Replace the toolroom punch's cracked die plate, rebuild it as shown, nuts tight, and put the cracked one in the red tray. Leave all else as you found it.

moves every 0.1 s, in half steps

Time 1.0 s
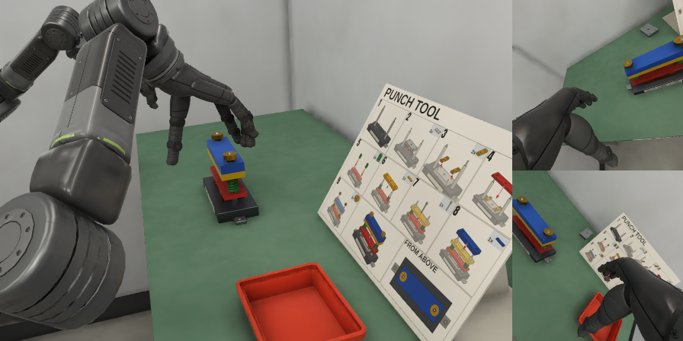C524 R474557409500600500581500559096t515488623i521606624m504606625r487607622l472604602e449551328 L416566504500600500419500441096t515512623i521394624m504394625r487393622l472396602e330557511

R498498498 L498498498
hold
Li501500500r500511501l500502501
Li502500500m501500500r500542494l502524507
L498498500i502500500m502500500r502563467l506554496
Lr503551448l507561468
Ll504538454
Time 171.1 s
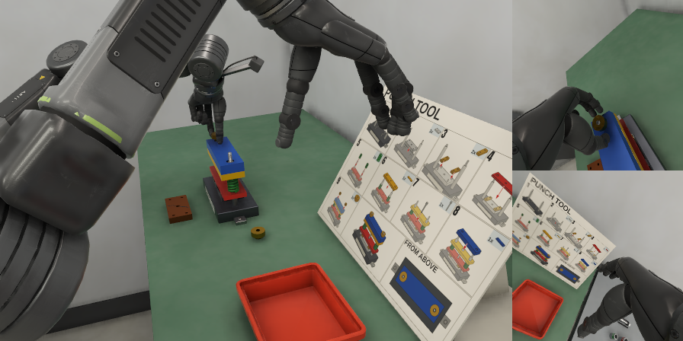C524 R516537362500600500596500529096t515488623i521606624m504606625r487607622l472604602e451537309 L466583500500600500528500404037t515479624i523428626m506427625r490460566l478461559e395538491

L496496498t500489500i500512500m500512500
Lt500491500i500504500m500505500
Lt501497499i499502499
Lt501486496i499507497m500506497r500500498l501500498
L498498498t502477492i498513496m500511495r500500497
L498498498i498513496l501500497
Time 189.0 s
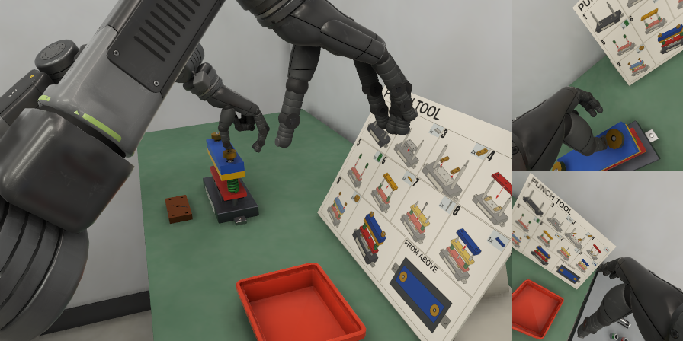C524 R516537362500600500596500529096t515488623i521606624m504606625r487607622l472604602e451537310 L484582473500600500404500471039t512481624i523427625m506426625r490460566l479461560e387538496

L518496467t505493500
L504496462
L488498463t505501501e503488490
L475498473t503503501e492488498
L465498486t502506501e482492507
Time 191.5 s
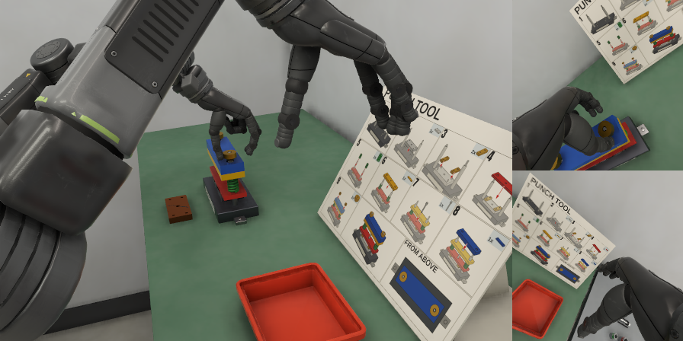C524 R516537362500600500596500529096t515488623i521606624m504606625r487607622l472604602e451537309 L479582469500600500404500472046t520488625i523427625m506426625r490460566l479461560e384537498

L531498516t493493499e521500487
L534496500t497490499e529498480
L529496484t501489499
L518498469t504489500
L504498462t507492500
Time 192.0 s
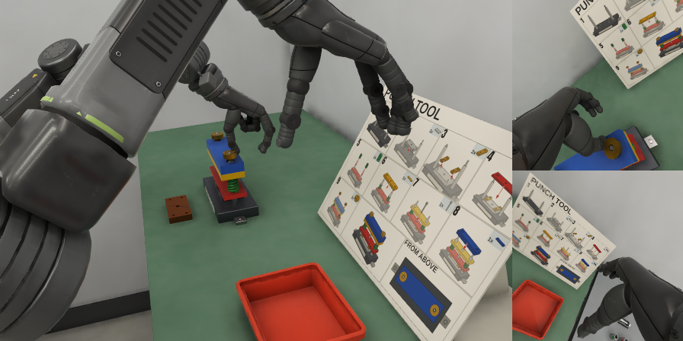C524 R516537362500600500596500529096t515488623i521606624m504606625r487607622l472604602e451537310 L486582471500600500404500472039t508481623i523427625m506426625r490460566l479461560e389537494

L488498463t508497501
L474498471t508502501
L465500484t506506502
L462500500t503509502
L465500516t500510501
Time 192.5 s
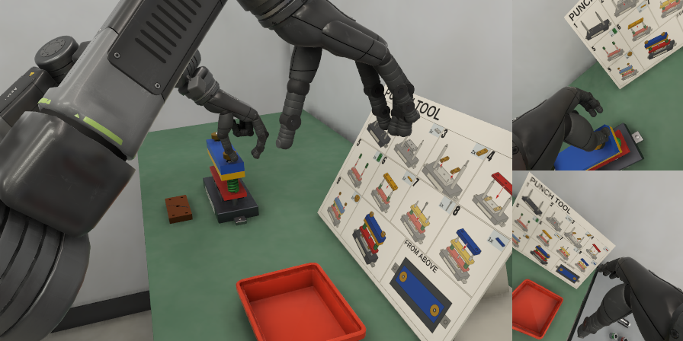C524 R516537361500600500596500529096t515488623i521606624m504606625r487607622l472604602e451537309 L482582464500600500404500472031t520473624i523427625m506426625r490460566l479461560e387536495

L476500529t497510501
L490500539t494508500e487504511
L506500538t491504500
L520500533t491498500
L531500518t492493499
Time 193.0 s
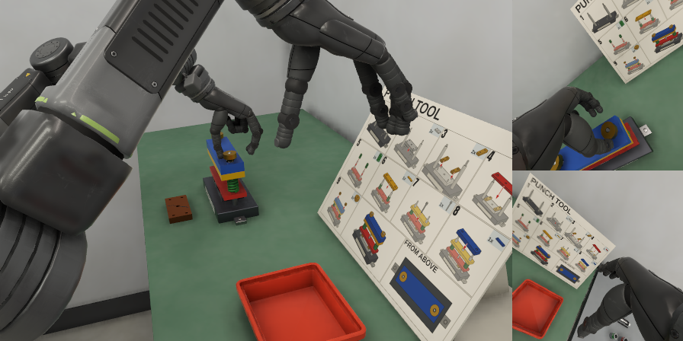C524 R516537362500600500596500529096t515488623i521606624m504606625r487607622l472604602e451537310 L480583472500600500404500472049t515490625i523427625m506426625r490460566l479461560e384537498

L536498502t496490499
L529498484t500489499
L518496469t504490500
L504496462t507492500
L488498461t508496501
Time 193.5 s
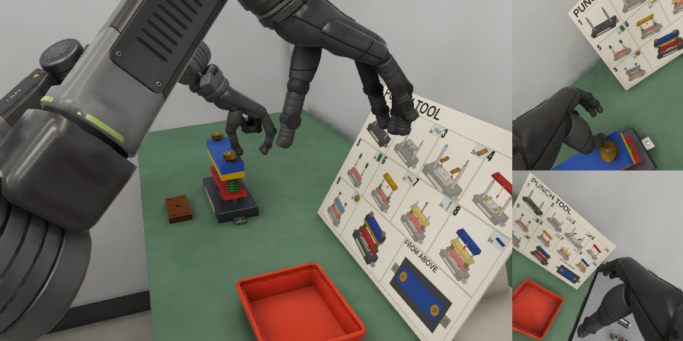C524 R516537362500600500596500529096t515488623i521606624m504606625r487607622l472604602e451537310 L487583469500600500404500472032t509474623i523427625m506426625r490460566l479461560e390537494

L474500471t508502501
L465500484t506506502e480490507
L462500500t504509502
L465498516t500510501
L475500523t497510501
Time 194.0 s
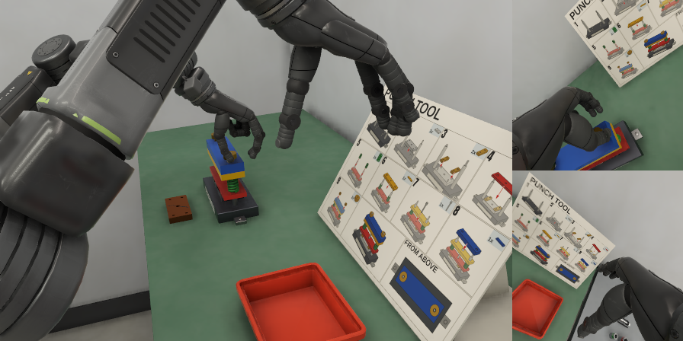C524 R516537361500600500596500529096t515488623i521606624m504606625r487607622l472604602e451537309 L480582465500600500404500472034t522475624i523427625m506426625r490460566l479461560e385535496

L487500517t494508500
Lt492505500
Lt492501500
Lt495498500
L498498502t497497500
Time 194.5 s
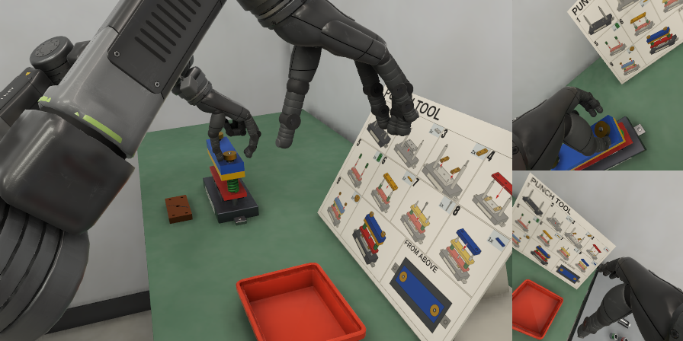C524 R516537362500600500596500529096t515488623i521606624m504606625r487607622l472604602e451537310 L478583467500600500404500472044t514485625i523427625m506426625r490460566l479461560e384536497

L499498514t498496499
L501500528t499495499
L514500531t499494499
L527498523t501492499
L534498504t502494500
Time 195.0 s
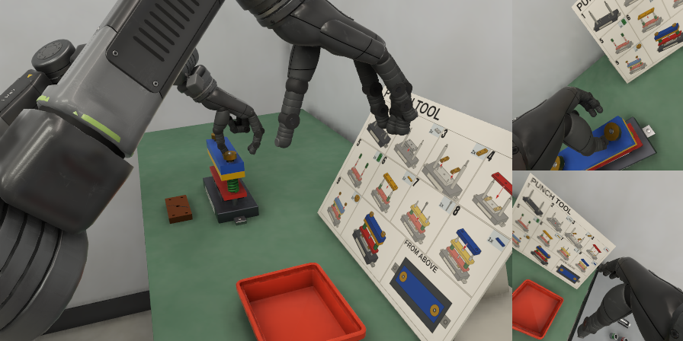C524 R516537362500600500596500529096t515488623i521606624m504606625r487607622l472604602e451537310 L481583473500600500404500472039t512481624i523427625m506426625r490460566l479461560e385538498

L533498488t503496500
L523498473
L510498463t504500500e521488479
L494496460t504502501
L480498465t505504501
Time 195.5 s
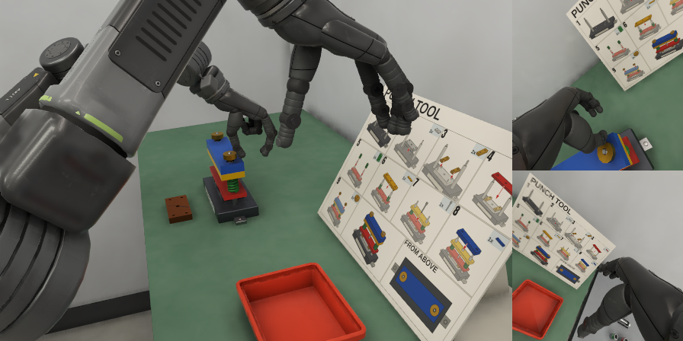C524 R516537362500600500596500529096t515488623i521606624m504606625r487607622l472604602e451537309 L487583467500600500404500472032t514473623i523427625m506426625r490460566l479461560e390536493

L467500478t504506501
L460500492t502508501
L462498510t500507501
L467498522t498506501
L471500516t496503500
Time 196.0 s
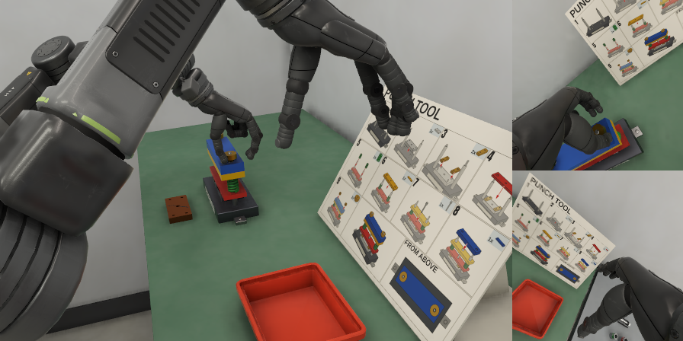C524 R516537362500600500596500529096t515488623i521606624m504606625r487607622l472604602e451537309 L479583465500600500404500472040t519481625i523427625m506426625r490460566l479461560e384536497

L474500503500494500500
L484498497500464500500t498498499e505476482
L492498496500430502500t499497500e528458454
L498496496500414500500e545458440
L500498496500410500500
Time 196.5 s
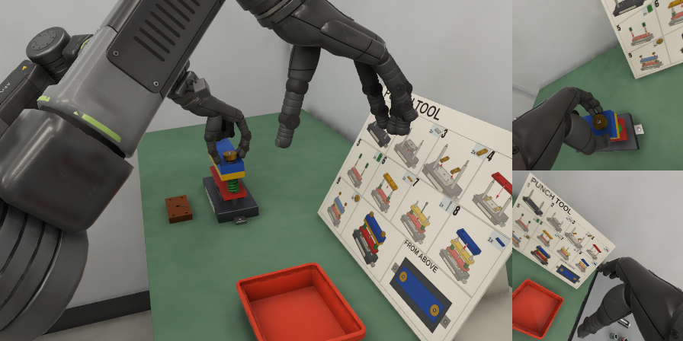C524 R516537362500600500596500529096t515488623i521606624m504606625r487607622l472604602e451537310 L475583467500600499423500436039t515480625i523427625m506426625r490460566l479461560e387530491

L500498498500408500500
L500498500502408500500e562482425
L498498500502408502500
L498496498500414502500
L498498498500446500500
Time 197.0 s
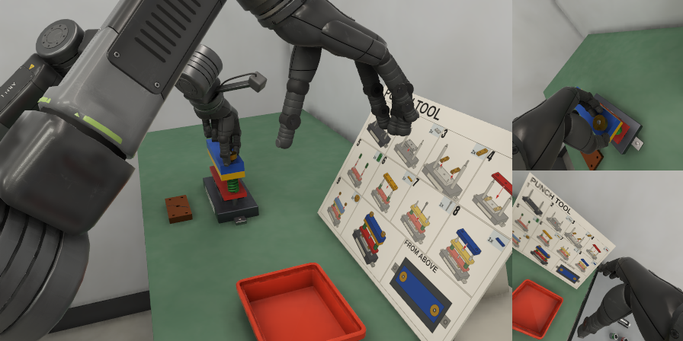C524 R516537362500600500596500529096t515488623i521606624m504606625r487607622l472604602e451537310 L475583466500600500493500400038t515480625i523427625m506426625r490460566l479461560e401527474

hold
hold
L496498500500500500500
hold
L498498500
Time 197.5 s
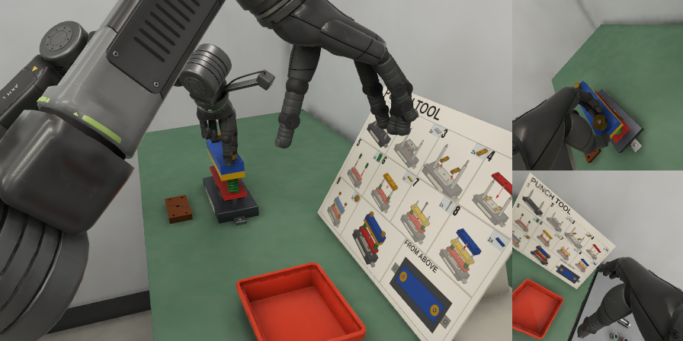C524 R516537362500600500596500529096t515488623i521606624m504606625r487607622l472604602e451537310 L475583466500600500502500400038t515480625i523427625m506426625r490460566l479461560e403528472

Lt500494500i500505500m500505500
Lt500488500i500510500m500511500
Lt500488499i500511500m500512500
Lt500497499i500501500m500501500
Lt501489497i499503499m500503498r500499498l500500498
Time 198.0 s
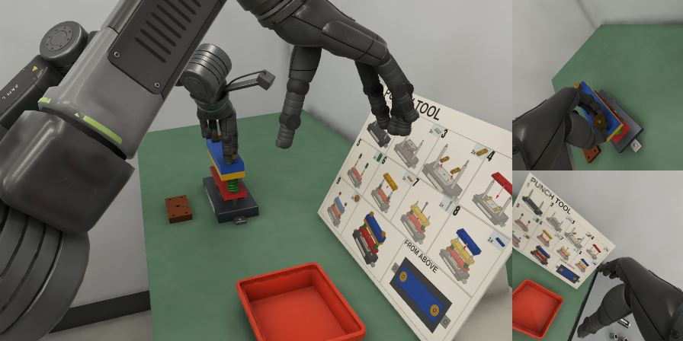C524 R516537362500600500596500529096t515488623i521606624m504606625r487607622l472604602e451537310 L475583466500600500502500400023t515472625i524434626m506434626r490460566l479461560e403527472

Lt502478493i499508497m500507496r500500497
Lt503472490i499512496m500511495l500500497
L496498502t502474490i499512496r500500497
Lt502474490i498514496m500513495r500500497l501500498
Lr500500497l501499498
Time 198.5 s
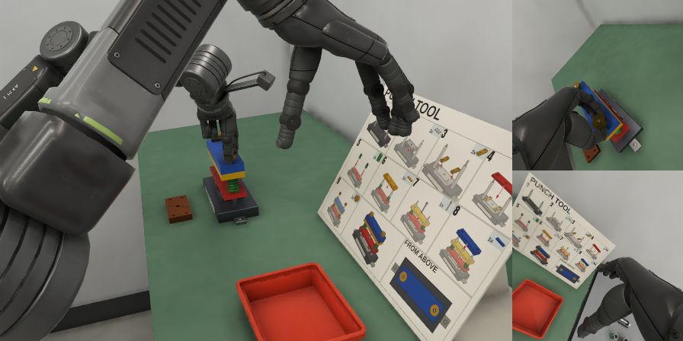C524 R516537362500600500596500529096t515488623i521606624m504606625r487607622l472604602e451537310 L475583466500600500502500400020t516469624i524435625m506434624r491460562l479461556e403528473

Lr500500497l501499498
Lr500500497l500500498
L496498502500520500500t502473490i498513496l500500498e488494509
L496498502500554500500r499499497l500500498
L496498502500582500500
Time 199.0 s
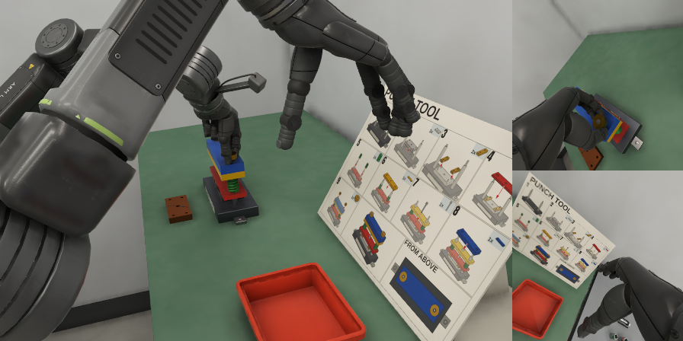C524 R516537361500600500596500529096t515488623i521606624m504606625r487607622l472604602e451537310 L475583466500600500485500401020t516470624i524435625m507435624r491460558l479460553e400526476

L496498502500592500500e445506567
L498498502500594500500r500499499l500499499
L498498500500594500500
L498498500498594500500e449538567
L498498500498594500500r500498499l500499499
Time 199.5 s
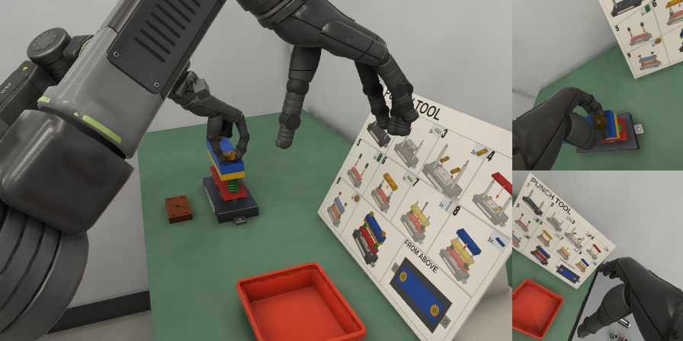C524 R516537362500600500596500529096t515488623i521606624m504606625r487607622l472604602e451537310 L475583467499600500413499451019t516470624i524435625m507435625r490459556l478459551e386531493

L498498500498592498500
L498498500500592498500e474550543
L498498498500592498500
L498498498500594500500
L498496498500594500500
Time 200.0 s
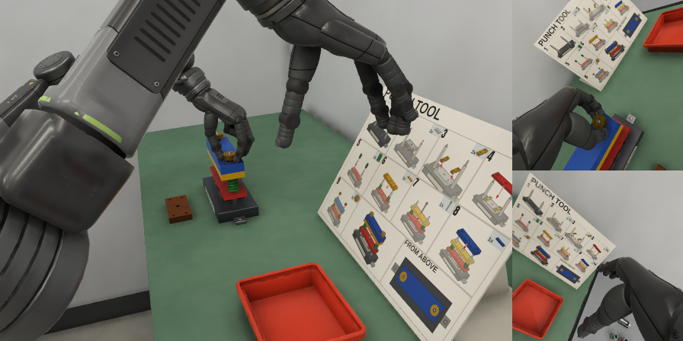C524 R516537362500600500596500529096t515488623i521606624m504606625r487607622l472604602e451537310 L475583467499600500402499522019t516470624i524435625m507435625r490457556l478458551e380544503

L498496498500594500500e532540500
L498496498500586498500
L498496496500570498500
L498496496500558500500
L498496496500554500500
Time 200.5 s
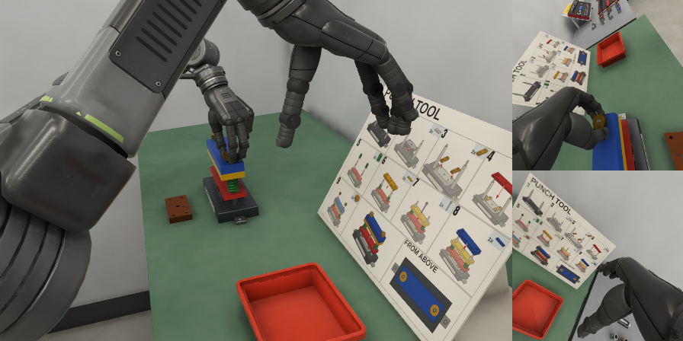C524 R516537362500600500596500529096t515488623i521606624m504606625r487607622l472604602e451537310 L475583467500600500443500582019t518470624i524435625m507436624r490457556l478458551e389553502

L496496494500554500500e547504472
L496496494500556500500t498473489m499510496
L494496494500544500500
L494498494500524500500
hold
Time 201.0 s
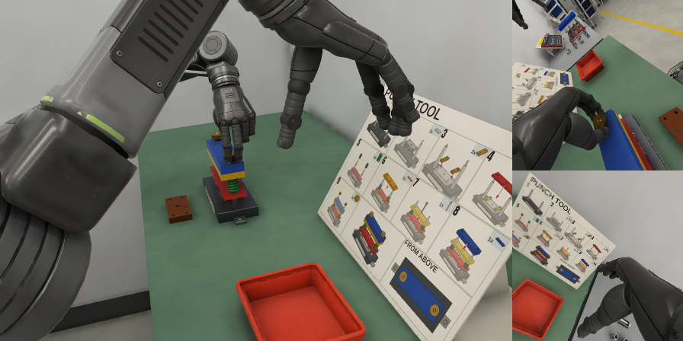C524 R516537362500600500596500529096t515488623i521606624m504606625r487607622l472604602e451537309 L476583467501600499473501596018t519470624i523434625m505438624r490457556l478458551e398554496

L492496494502502502500t496473490i498515495m501507497
hold
Lt497480493i499512497m501505498
Lt500493498i500504499m500502499
Lt501500500i500499500m499500500
Lt501501500i500498500m500499500
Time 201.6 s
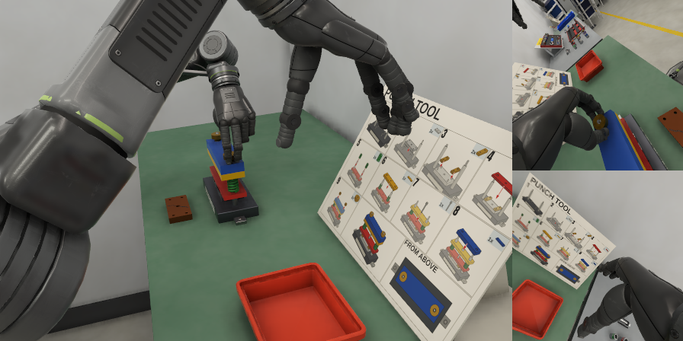C524 R516537362500600500596500529096t515488623i521606624m504606625r487607622l472604602e451537309 L476583467500600499473501596021t517472625i523434626m505437624r490457556l478458551e398554496

Lt501501500i500498500m500498500
Lt502501499i500497500m500498499
Lt501505500i500495500m500495500r500501501l500501501
Lt499508499i500493500m501490500r500501502
Lt497507500i500496500r500502506l501502505
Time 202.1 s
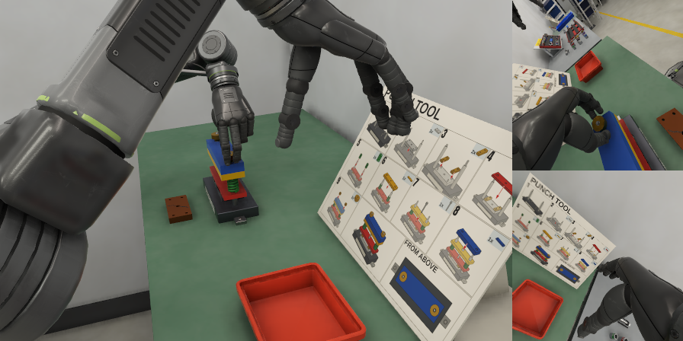C524 R516537362500600500596500529096t515488623i521606624m504606625r487607622l472604602e451537309 L475583466500600499474500597033t518477624i523428626m505430625r490458557l478459551e398554496

Lt497504500m501495501r500501504l500501503
L498498500500492500500l501502506
L500498500502456500500t499500500r500502503
Re498500502 L500498500502418500500t500499500m500501500r500502503l501501504e436484541
L496498500500398498500t500499500r500501503
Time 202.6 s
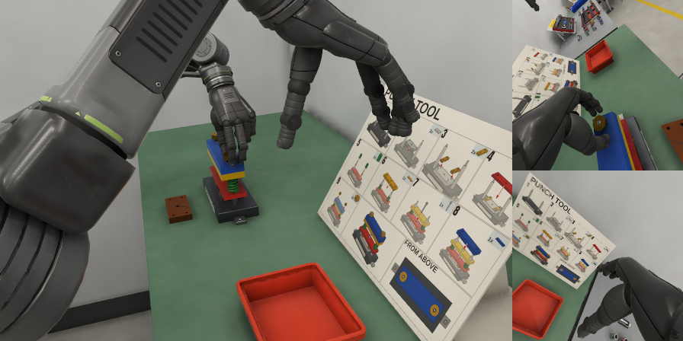C524 R516537362499600500596500529096t515488623i521606624m504606625r487607622l472604602e451537309 L476583467499600501455499589041t515481624i523426626m506425626r490460562l479461558e392553500

L496498498500396498500r500500502
L498496498500400498500e448452509
L500498500500404498500r500499501
L498498502500404498500m500505499r500499501e481436479
L498498500500402500500
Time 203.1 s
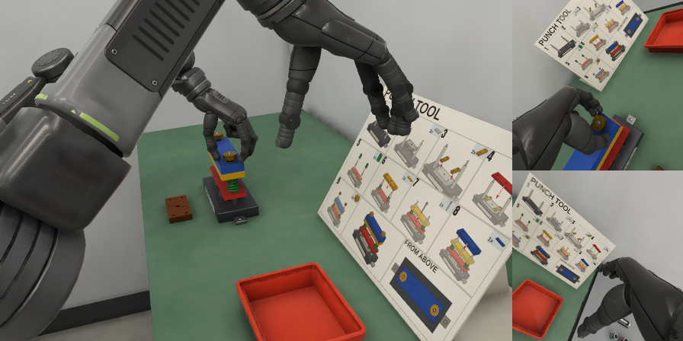C524 R516537362500600500596500529096t515488623i521606624m504606625r487607622l472604602e450536309 L475584466500600500401500513040t515481624i523426626m506426625r491460565l479461559e380541502

L498498498500400500500i501500500
L498498498500396500500m500499500e533438440
L498496498502412500500
L498496500502452500500
hold
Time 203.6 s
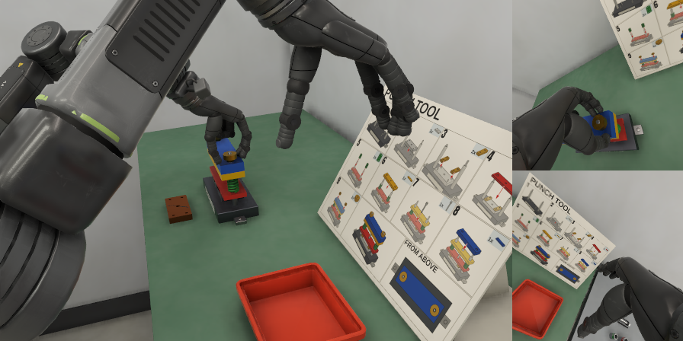C524 R516537361500600500596500529096t515488623i521606624m504606625r487607622l472604602e450536309 L475583466500600500419500441040t515481624i524426626m506426625r491460566l479461559e385528491

L498498502500498500500
hold
hold
hold
hold
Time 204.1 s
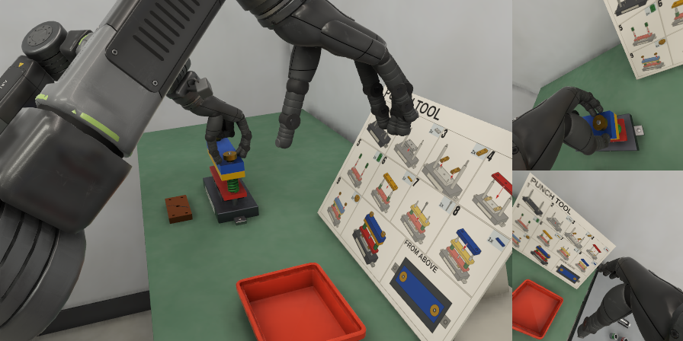C524 R516537362500600500596500529096t515488623i521606624m504606625r487607622l472604602e450536309 L475583467500600500420500441040t515481624i524426626m506426625r491460566l479461559e385528490

Lt500495500i500506500m500505500
Lt500490500i500511500m500511500
L498498498t500488500i500513500m500512500
Lt500490500i500506500m500505500
Lt500498499i499503499m500502499
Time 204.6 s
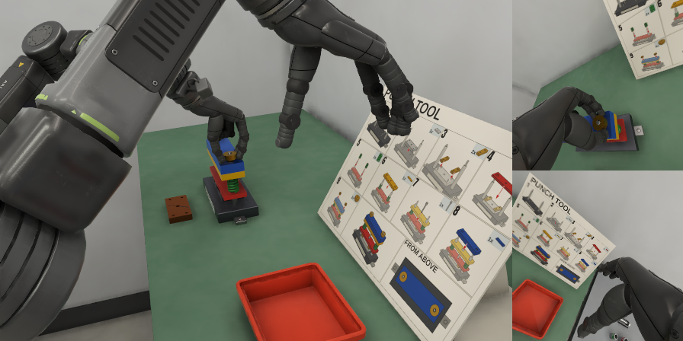C524 R516537362500600500596500529096t515488623i521606624m504606625r487607622l472604602e450536309 L475583466500600500419500441022t515472625i525436626m506434626r491460566l479461559e385528490

Lt501487496i498507497m500507497r499500499l500499499
Lt502478492i498512496m499512495r500500497l500500497
Lt503473490i498514495m499514494l501500497
Lt502477492i498512496m499512495r500500497l501500497
Lt501482494i498511497m500510496r500500497l501499498
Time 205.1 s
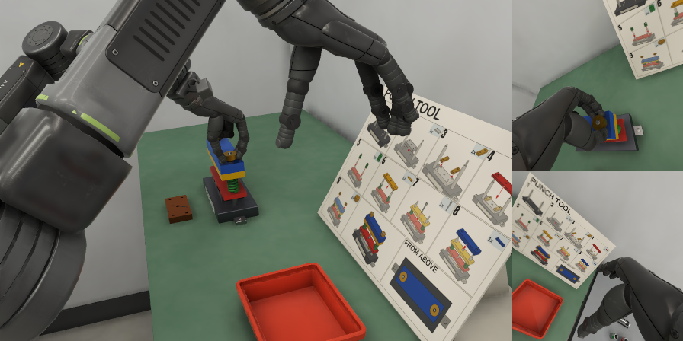C524 R516537362500600500596500529096t515488623i521606624m504606625r487607622l472604602e450536309 L475583466500600500419500441019t516471624i524437625m506436625r490460562l479461556e385528490

Ll500500498
Lr500500497l500500498
L496498500500520500500l500500498
L496498498500558500500r500499497l500499498
L496498498500580500500t500479493i498512496m500511496l500499498e470542548
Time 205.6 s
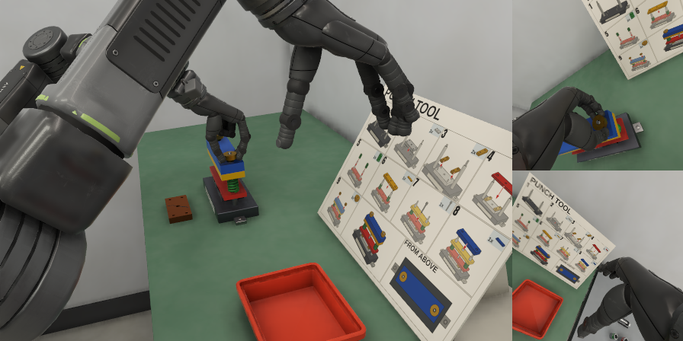C524 R516537362500600500596500529096t515488623i521606624m504606625r487607622l472604602e450536309 L475583467500600500407500463020t519471624i524436626m506437625r491460558l479460553e383531494

L498498498500576498500t498476491i498515495m500512495
L498498496500562498500t497473490i498517494r499499499l500499499
L498498492500556500500t497474490i498518494
L498498492500556500500t496474490m500508496r499499499l500499499
L498498492498556500500t495474490r500499499e505530514
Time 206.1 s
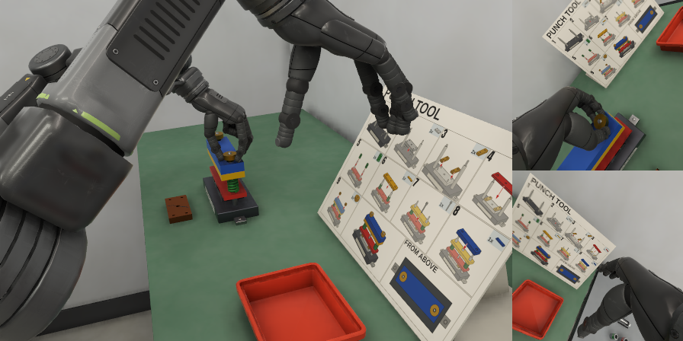C524 R516537362500600500596500529096t515488623i521606624m504606625r487607622l472604602e450537309 L475583467500600501401500510017t521470624i525435626m505440624r490458557l478459551e379540502

L498498492498546500500
L497498490500528500500t492475491r500499499
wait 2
Lt494480493i497515495m500506498
Lt497492498i499506499m500502499
Lt500501500i500499500m500499500
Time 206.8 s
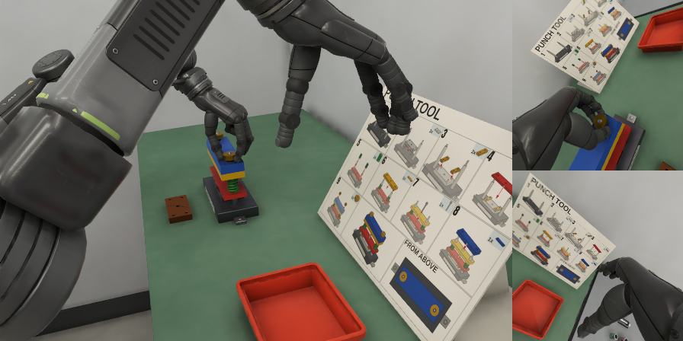C524 R516537362500600500596500529096t515488623i521606624m504606625r487607622l472604602e450536309 L475583468501600500405501530018t522470624i524434626m504440624r490457556l478458551e380543503

Lt500501500
Lt499502500i500498500m501498500
Lt499502500i500498500m501497500
Lt499505500i500495500m501493500r500501501l500500501
Lt496511500i500490499m501487500r500503503l500501504
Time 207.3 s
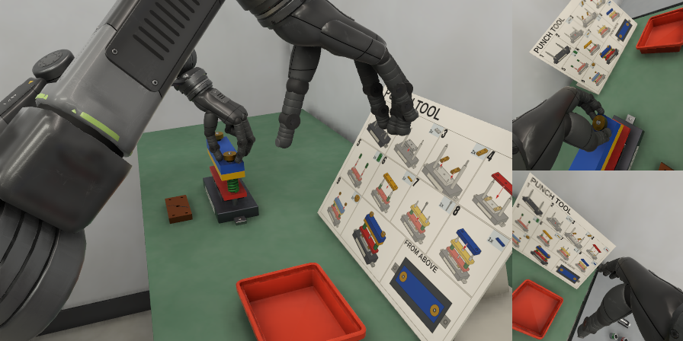C524 R516537362500600500596500529096t515488623i521606624m504606625r487607622l472604602e450536309 L475583467501600500405501531026t521474624i525431626m505435625r490458556l478458551e380543503

Lt495515500i499487499m501480500r500502506l500501503
Lt495517500i499485499m501481500l501502505
Li499489500m500488500r500500503l500501503
Lr500500502l500500503
Li500498500r500500502l500500502
Lr500500502
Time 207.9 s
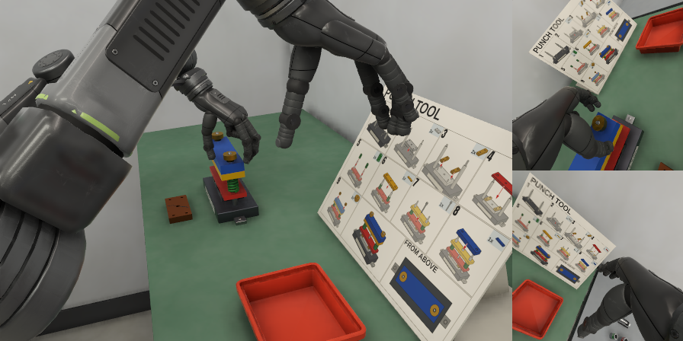C524 R516537362500600500596500529096t515488623i521606624m504606625r487607622l472604602e450536309 L475584466500600500405500531066t515494624i523413625m506412625r490460563l478460558e380543503

L498494498r500500502l501500501
L498474498r500500502l501500501
L496452500r500500502
L486442503500494500500
L472450503500486500500l500501501
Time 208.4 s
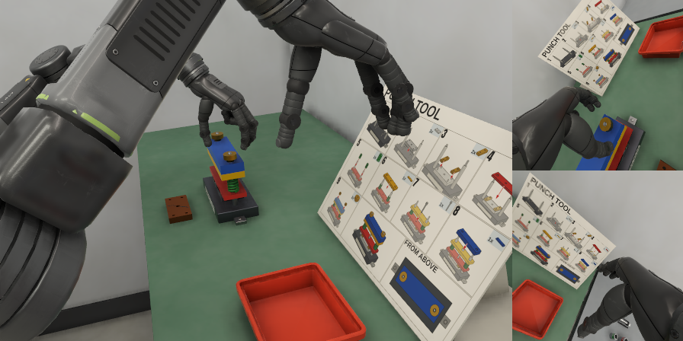C524 R516537362500600500596500529096t515488623i521606624m504606625r487607622l472604602e450536309 L474575467500600500404500528066t515494624i523413625m506412625r490460566l479460559e379541502

L452476509500476500500e458482508
L435504511500468500500e441490517
L425522514500462500500e433498522
L423528514500460500500
L423530514500460502500
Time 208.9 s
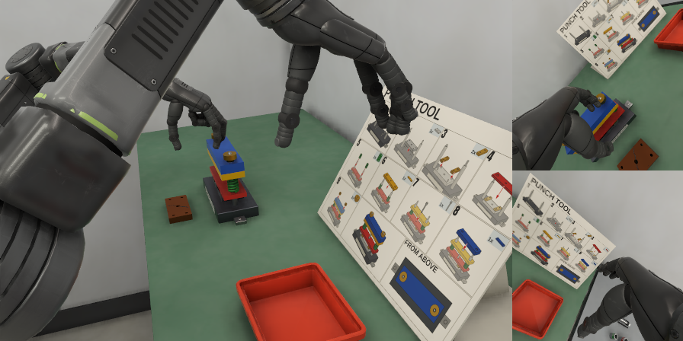C524 R516537362500600500596500529096t515488623i521606624m504606625r487607622l472604602e450536309 L457578470501600500400501498066t515494624i523413625m506412625r490460566l479461560e364539507

L425534512500460502500
L431550512500464502500e457540524
L441572511500470502500
L460594508500480502500
L480602501500490500500
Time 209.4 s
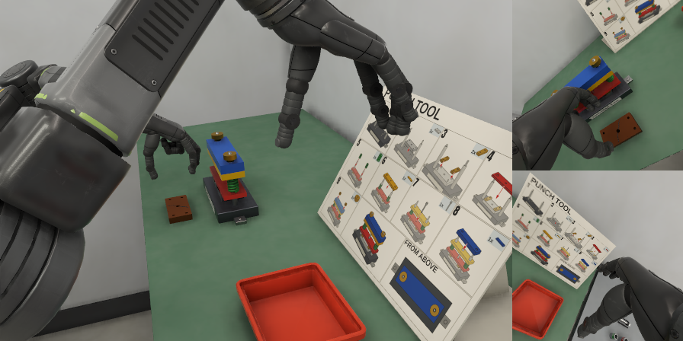C524 R516537362500600500596500529096t515488623i521606624m504606625r487607622l472604602e451536309 L443596473500600500404500472066t515494624i523413625m506412625r490460566l479461560e354549512

L492588498
L498564498e506518504
L500532498e504502500
hold
hold
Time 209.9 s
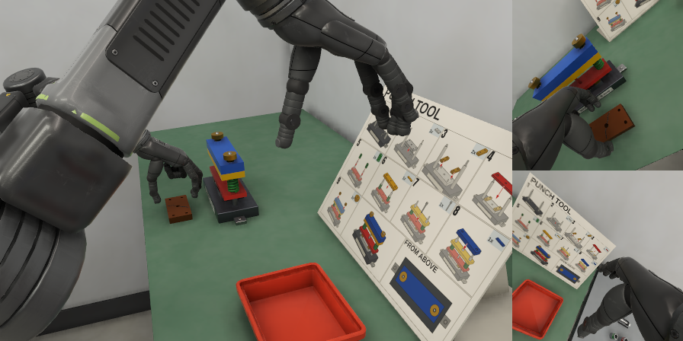C524 R516537362500600500596500529096t515488623i521606624m504606625r487607622l472604602e451537309 L442608473500600500404500472066t515494624i523413625m506412625r490460566l479461560e354554513

hold
hold
hold
L498498498
L500498498
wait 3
L498512498
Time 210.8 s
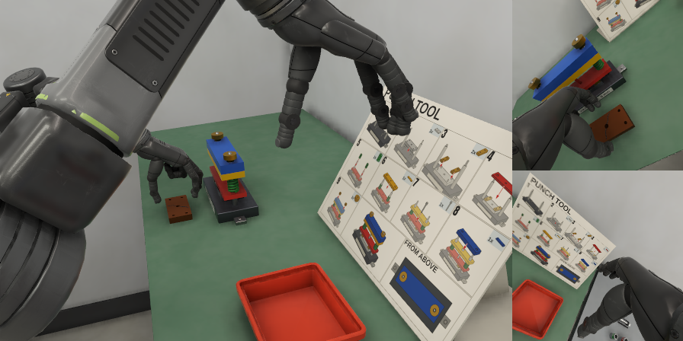C524 R516537362500600500596500529096t515488623i521606624m504606625r487607622l472604602e451537310 L442608473500600500404500472066t515494624i523413625m506412625r490460566l479461560e355553513

L498528498
L498536498
L500530498
L498518500
hold
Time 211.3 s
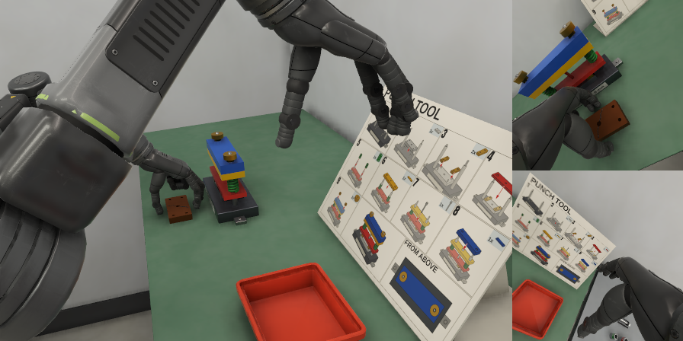C524 R516537362500600500596500529096t515488623i521606624m504606625r487607622l472604602e451537310 L443615473500600500404500472066t515494624i523413625m506412625r490460566l479461560e356556514

L498498498
hold
hold
Lt500494500i500506500m500505500
Lt500488500i500512500m500511500
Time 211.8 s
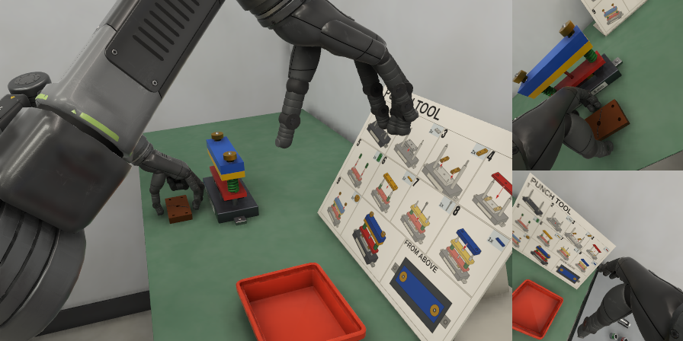C524 R516537362500600500596500529096t515488623i521606624m504606625r487607622l472604602e451537309 L443615473500600500404500472061t516491624i524416625m506415625r490460566l479461560e356556514

Lt500488500i500512500m500512500
Lt500489500i500512500m501512500
Lt500501500i500501500m501500500
Lt501486498i499507499m500505499r500500499l500500499
Lt502469492i498514497m499512496r500500497l501500497
Lt504458486i498520495m499518494
